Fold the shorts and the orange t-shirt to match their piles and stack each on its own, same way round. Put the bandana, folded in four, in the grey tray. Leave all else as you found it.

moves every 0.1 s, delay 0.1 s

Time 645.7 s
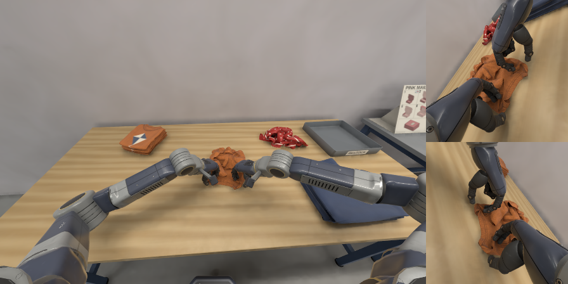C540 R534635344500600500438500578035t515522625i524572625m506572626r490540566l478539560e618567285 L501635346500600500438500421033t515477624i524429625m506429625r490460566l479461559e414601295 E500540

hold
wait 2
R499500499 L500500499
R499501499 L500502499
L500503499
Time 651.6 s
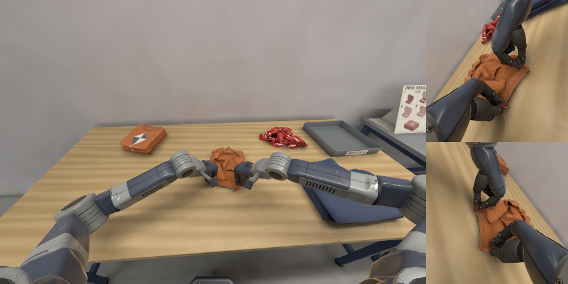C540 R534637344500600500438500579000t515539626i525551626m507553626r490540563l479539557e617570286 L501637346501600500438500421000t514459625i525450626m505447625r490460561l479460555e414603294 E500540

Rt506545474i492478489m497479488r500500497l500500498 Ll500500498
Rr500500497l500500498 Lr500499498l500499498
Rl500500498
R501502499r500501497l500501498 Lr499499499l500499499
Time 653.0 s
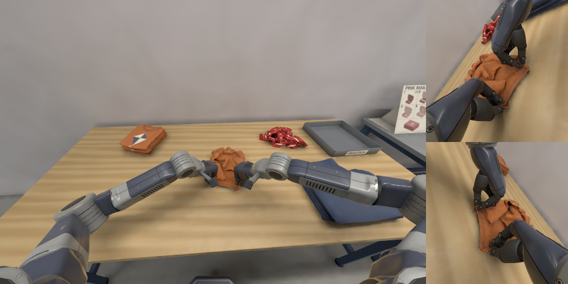C540 R534637344500600500438500579000t515539626i525551626m507553626r490543556l478542551e617570286 L501637346501600500438500421000t514459625i525450626m505447625r490457556l478458551e414603294 E500540

R501501499
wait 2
R501497500 L500497500
R501491500 L500492500500499501500
R500484501 L500484501
R499479502501499500500 L500478501
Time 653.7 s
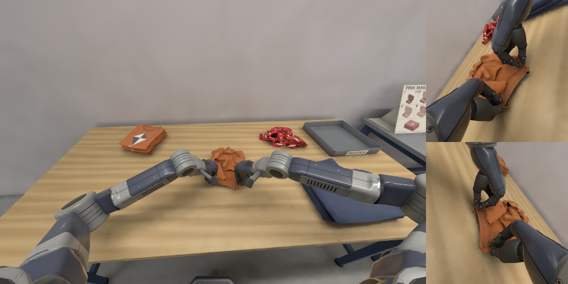C540 R534635344500600499438501579000t515539626i525551626m507553626r490543556l478542551e617568285 L501635346500600500439500421000t514458625i525450626m505447625r490457556l478458551e414602295 E500540

R499478503502499501500 L500476501502499499500
R500478503502500502500e502489498 L500477502503499498500
R500477503503501502500 L500477502503499498500
R500477504504501503500 L500477502504499497500e498491504
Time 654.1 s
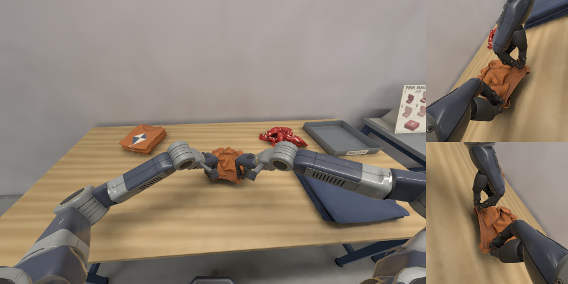C540 R534625346498600502438497578000t515539626i525551626m507553626r490543556l478542551e618564285 L501625347502600503440503420000t514458625i525450626m505447624r490457556l478458551e414598297 E500540

R500477504505501504500 L500477502505499497500
R500478504505501503500m498480487 L500477502505499497500
R500478505505502503500 L500478502504499496500
R500478505504502503500 L500479503504499497500
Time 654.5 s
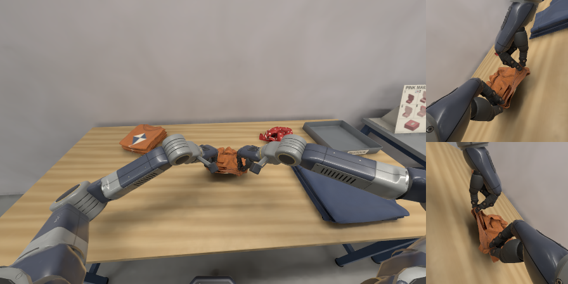C540 R534615348494599509440489579000t514539626i525551626m506553626r490543556l478542551e620561282 L501615349506599510441511420000t514458625i525450626m505447624r490457556l478458551e413595299 E500540

R500482504503501503500t507545474e503494496 L500482503504499498500
R500487503503500502500 L500487501503500498500
R500493501 L500494500
hold
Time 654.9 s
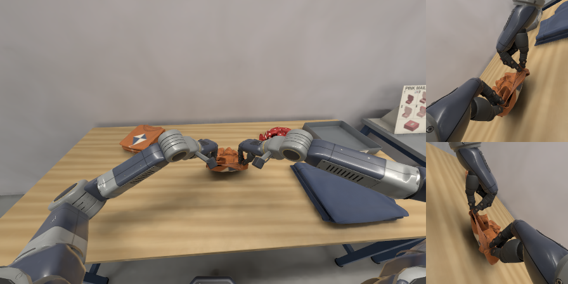C540 R534609351490599514441483579000t514540625i525551626m505553626r490543556l478542551e621560280 L502609350509599514443517420000t514458625i525450626m505447624r490457556l478458551e413594299 E500540

hold
L499499499
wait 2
R499500499
hold
R499500499
hold
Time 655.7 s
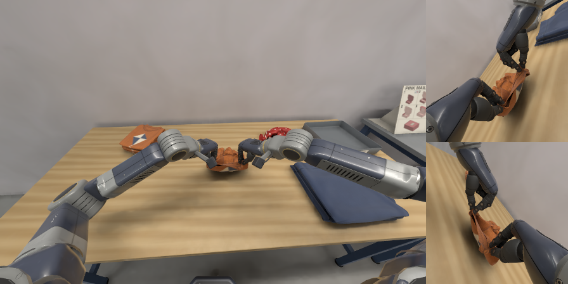C540 R534609351490599514441483579000t514540625i525551626m505553626r490543556l478542551e621560280 L502609351510599514442517420000t514458625i525450626m505447624r490457556l478458551e413594299 E500540

hold
R500492502502501501500 L500492502502499499500
R500482505503501503500 L500483506504499497500
R500472509505501504500 L499473509505499496500
R500466512507502504500e500493498 L499465512507498496500e499487507
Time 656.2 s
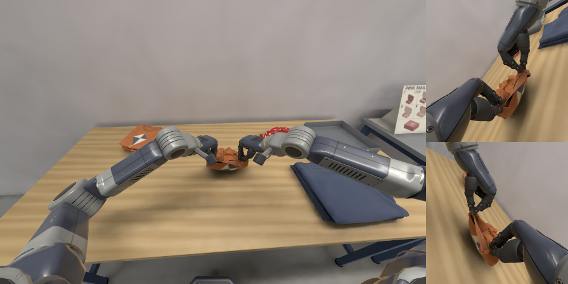C540 R534604353487598517443479579000t514540625i525551626m505553626r490543556l478542551e621560280 L502604353512598518444522420000t514458625i525450626m505447624r490457556l478458551e413593299 E500540

R500463512508502505500e500491498 L499462512508498495500e499485507
R500462512508502505500e500493498 L499462511508498495500e500487506
R500462511508502505500e500494499 L499462510508498495500e502487506
R499462509508502505500e500495499 L500462509508498495500e501490505
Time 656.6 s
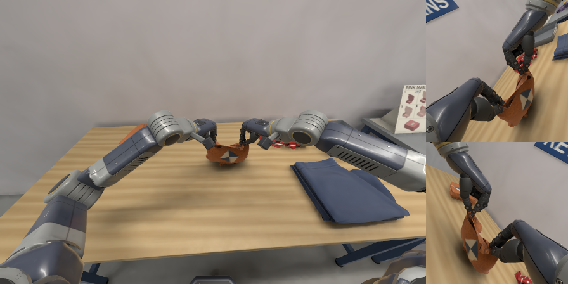C540 R534587359481594529447466578000t514540625i525551626m505553626r490543556l478542551e622556279 L502587359518594529448534422000t514458625i525450626m505447625r490457556l478458551e413587302 E500540

R500462507508502505500e500495499 L499462508508498494500e503489505
R500462506507502505500e500495499 L499462507508498495500e502488505
R500462505507502505500e499494499 L499462505508498495500e501487504
R500462504508502505500 L499461504508498495500
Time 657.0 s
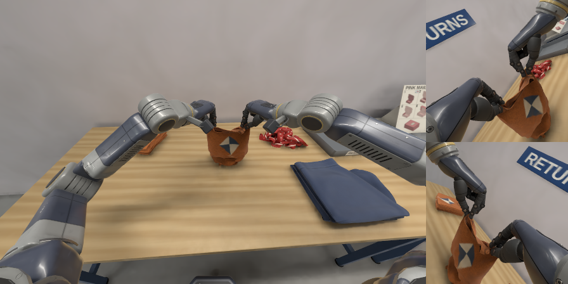C540 R534571363475588539452453575000t514540625i525551626m505553626r490543556l478542551e622553278 L502570363524588540454547425000t514458625i525450626m505447625r490457556l478458551e413581305 E500540

R500461504508502505500e497503505 L499461503507498496500
R500461504507502504500e497507508 L500462503507498496500
R500462504507501504500e497501506 L499462503508498496500
R499461503508501504500e496500507 L499461503508499496500
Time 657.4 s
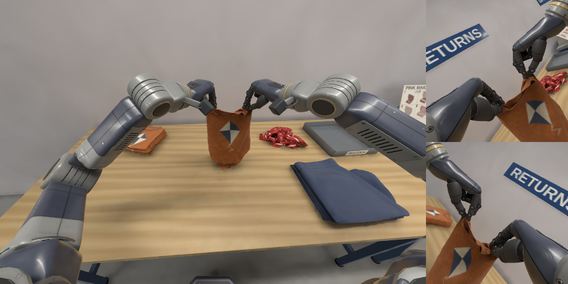C540 R534554365471582550458442570000t514540625i525551626m505553626r490543556l478542551e621553279 L502554365528582550459558429000t514458625i525450626m505447625r490457556l478458551e415575307 E500540

R499460502508502505500e494505511 L499460502508499495500
R500460501508502505500 L499460501508498495500
R500461500507502504500e494499509 L499461501507498496500t507458475
R500462500507502504500e492501512 L499462500507498496500
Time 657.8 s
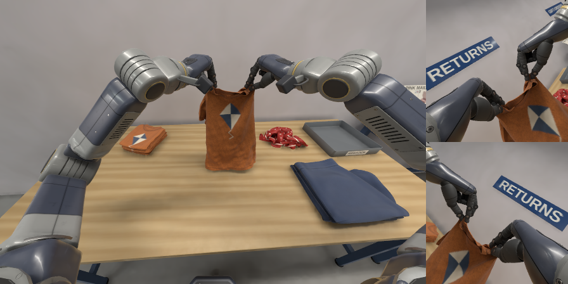C540 R534536367467573559464432564000t514540625i525551626m505553626r490543556l478542551e619553282 L502536367532573560465568436000t514458625i525450626m505447625r490457556l478458551e417568309 E500540

R499469499506501503500e493502511 L500469499506499497500
R499477499505501502500 L499477499505499497500
R499488499 L499488499
R500496499501500501500
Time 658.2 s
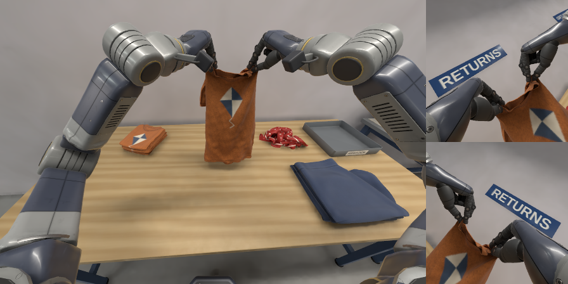C540 R533524368465567565468426559000t514540625i525551626m505553626r490543556l478542551e617553286 L502524368534567566469574440000t514458625i525450626m505447625r490457556l478458551e418563310 E500540

hold
hold
R499499498
L499499498
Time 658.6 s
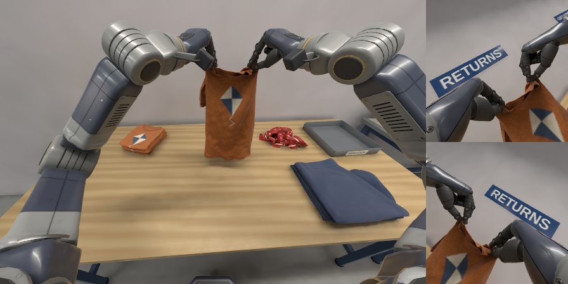C540 R534524368464567565468426559000t514540625i525551626m505553626r490543556l478542551e617553286 L502524368534567566469574441000t514458625i525450626m505447625r490457556l478458551e419563310 E500540

hold
hold
hold
hold
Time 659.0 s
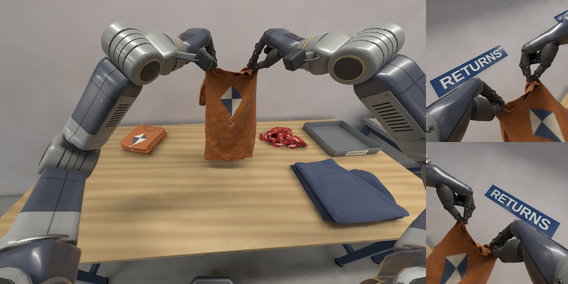C540 R533524368464567565468426559000t514540625i525551626m505553626r490543556l478542551e617553286 L502524368534567566469574441000t514458625i525450626m505447625r490457556l478458551e419563310 E500540

hold
hold
hold
hold
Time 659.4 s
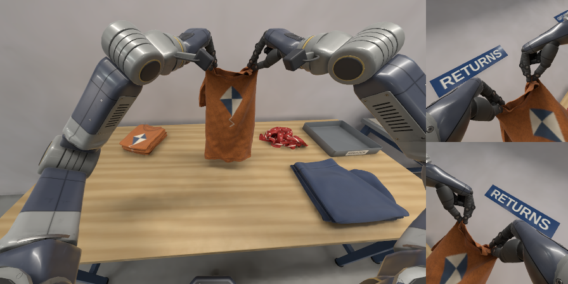C540 R533524368464567565468426559000t514540625i525551626m505553626r490543556l478542551e617553286 L502524368534567566469574441000t514458625i525450626m505447625r490457556l478458551e419563310 E500540

hold
hold
hold
hold
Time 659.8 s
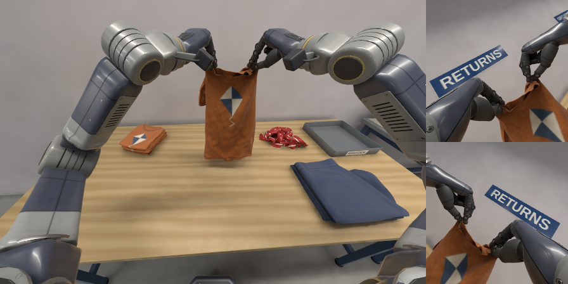C540 R533524368464567565468426559000t514540625i525551626m505553626r490543556l478542551e617553286 L502524368534567566469574441000t514458625i525450626m505447625r490457556l478458551e419563310 E500540

hold
hold
hold
hold
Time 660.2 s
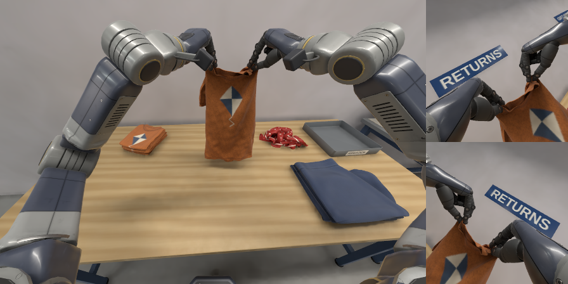C540 R533524368464567565468426559000t514540625i525551626m505553626r490543556l478542551e617553286 L502524368534567566469574441000t514458625i525450626m505447625r490457556l478458551e419563310 E500540

hold
hold
hold
hold
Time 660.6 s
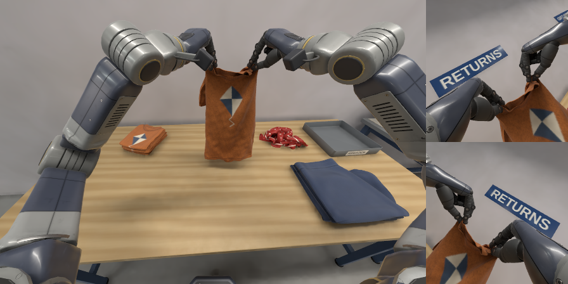C540 R533524368464567565468426559000t514540625i525551626m505553626r490543556l478542551e617553286 L502524368534567566469574441000t514458625i525450626m505447625r490457556l478458551e419563310 E500540

hold
hold
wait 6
Re495509508
Re491517514
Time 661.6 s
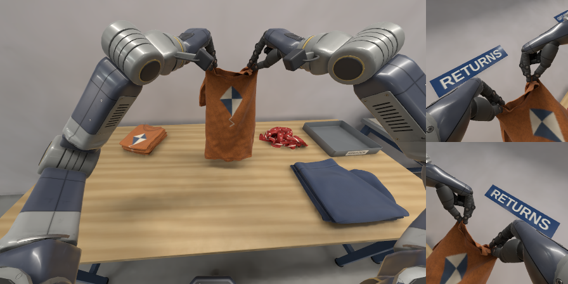C540 R533524368465567565468426559000t514540625i525551626m505553626r490543556l478542551e617553286 L502524368534567566469574441000t514458625i525450626m505447625r490457556l478458551e419562310 E500540

Re491518514
hold
hold
hold
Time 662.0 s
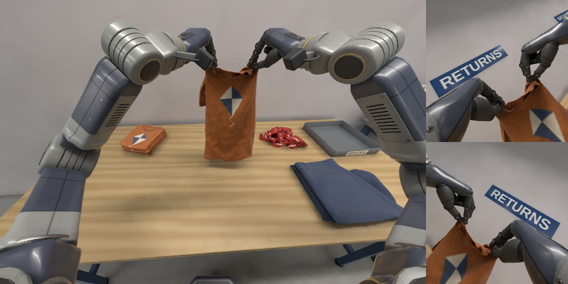C540 R533524368464567565468426559000t514540625i525551626m505553626r490543556l478542551e614559290 L502524367534567566469574441000t514458625i525450626m505447625r490457556l478458551e419562310 E500540

hold
hold
B499500500
B490500500
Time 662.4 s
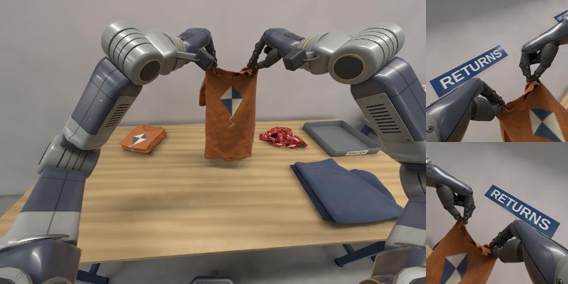C540 R533524368464567565468426559000t514540625i525551626m505553626r490543556l478542551e614559290 L502524367534567566469574441000t514458625i525450626m505447625r490457556l478458551e419562310 E500540

B475500501
B463500501
B459500501
B465500501
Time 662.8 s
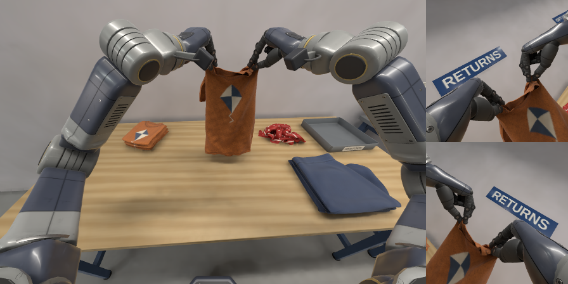C541 R533524367464567565468426559000t514540625i525551626m505553626r490543556l478542551e614559291 L502524366534567566469574441000t514458625i525450626m505447625r490457556l478458551e419562311 E500540

B479500501
hold
hold
hold
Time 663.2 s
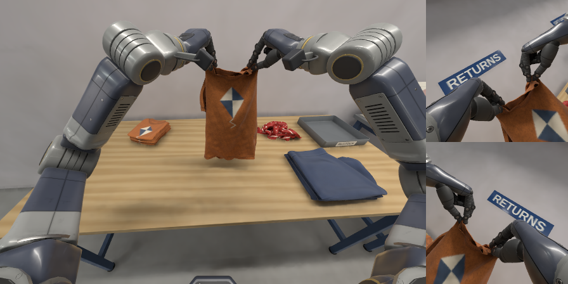C540 R533524368465567566468426559000t514540625i525551626m505553626r490543556l478542551e614559292 L502524368534567566469574441000t514458625i525450626m505447625r490457556l478458551e419563311 E500540

hold
hold
hold
hold
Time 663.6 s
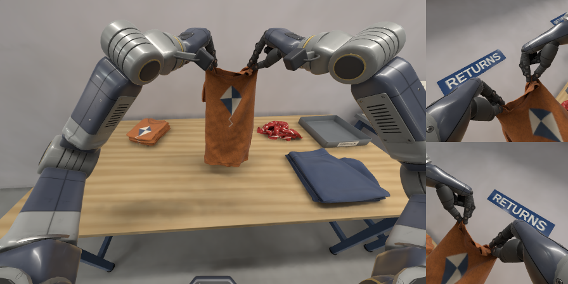C540 R533524367464567565468425559000t514540625i525551626m505553626r490543556l478542551e614559290 L502524367534567566469574441000t514458625i525450626m505447625r490457556l478458551e419562310 E500540

hold
hold
hold
hold
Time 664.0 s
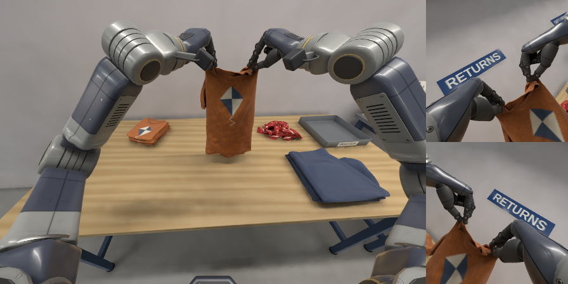C540 R533524368464567565468426559000t514540625i525551626m505553626r490543556l478542551e614559290 L502524368534567566469574440000t514458625i525450626m505447625r490457556l478458551e419562310 E500540

hold
R500499506 L499499506
R500500515 L500500515
R501501524499500499500 L500501525499500500500
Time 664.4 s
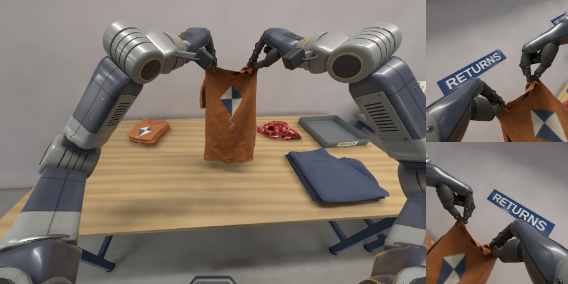C540 R534524370465567565468426559000t514540625i525551626m505553626r490543556l478542551e614559291 L502524370534567566469574441000t514458625i525450626m505447625r490457556l478458551e419563311 E500540

R501501530 L500501531
R501500532e487496513 L500501532499501501500
R501501532500501500500 L500501532e508497504
R501501532499501500500e492497507 L500501531500500500500e509496504
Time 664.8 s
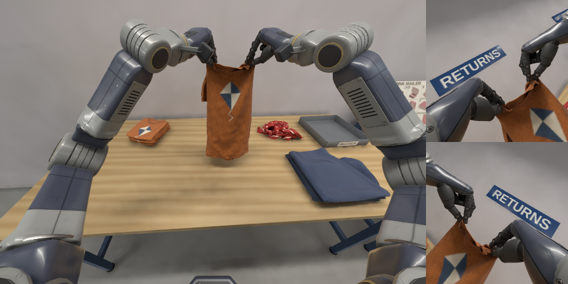C540 R534524383465568564467427560000t514540625i525551626m505553626r490543556l478542551e609558295 L502524383534569564468573439000t514458625i525450626m505447625r490457556l478458551e423562312 E500540

R501502531e482500516 L500502531500500500500
R501502531e480503517 L500503532
R500502533500501499500 L500503533500500500500
R499503534 L499503533
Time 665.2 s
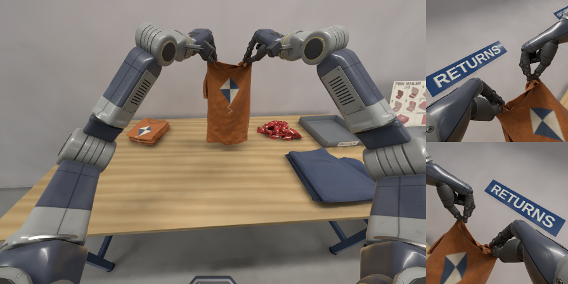C540 R535526398466569564468428561000t514541625i525551626m505553626r490543556l478542551e602557301 L503526398534569564467572439000t514458625i525450626m505447625r490457556l478458551e428561313 E500540

R499505534501500500500 L499505534501500499500
R500507537 L499507537
R500509538502500501500 L499509538502500499500
R500511535 L500511535
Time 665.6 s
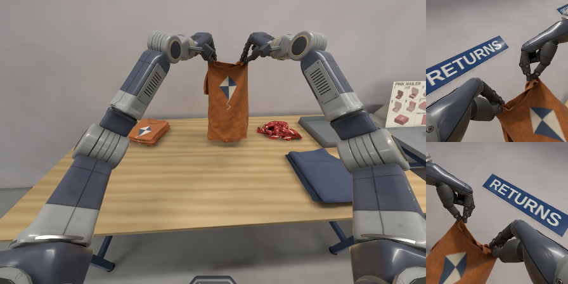C540 R535529414466569564467428561000t514541625i525551626m505553626r490543556l478542551e592557308 L502529414534569564467572439000t514458625i525450626m505447625r490457556l478458551e436559316 E500540

R500513529502501501500 L500513529502500499500
R499513517 L499513517
R499515505500500500500e496504502 L499515505
R500518494498500499500e507509498 L500518494499500501500e493511499
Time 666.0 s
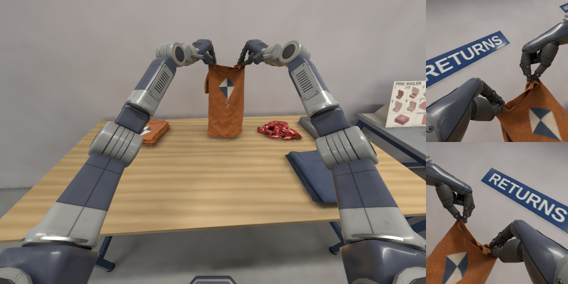C541 R535535425465568565468426560000t514541625i525551626m505553625r490543556l478542551e582558312 L502535425535568565468574440000t514458625i525450626m505447625r490457556l478458551e445558316 E500540

R501523485497500498500e515516495 L500522485497500502500
R499526478497499498500 L499526478496500502500
R499528475497499498500 L499529475496501502500
R499529474496499498500 L500529474496501502500
